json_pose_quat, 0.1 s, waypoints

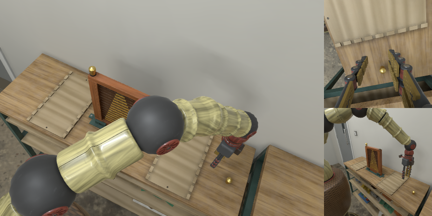R 582 -405 152, 0 1 -100, 99 -16 0, 46. Base. Camera 72 -278 1103, 54 15 -83, 42 -90 12
{"arm": {"position": [0.582, -0.405, 0.152], "rotation": [0.002, -0.762, -0.647, -0.003], "gripper": 0.046}, "base": [0.000, 0.000, 0.000]}

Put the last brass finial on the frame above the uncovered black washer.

{"arm": {"position": [0.584, -0.480, 0.087], "rotation": [0.000, -0.738, -0.675, -0.002]}}
